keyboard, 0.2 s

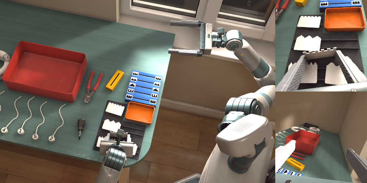R 191 1308 1025, -99 7 10, 9 -11 99, 128. L -30 1531 656, 3 75 66, 100 0 -5, 74. Camera 1561, 3 87 50, 100 -3 0

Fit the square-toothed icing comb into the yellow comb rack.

R> a18 s16 i1 q2 l3 x34 L> r14 w2 x14
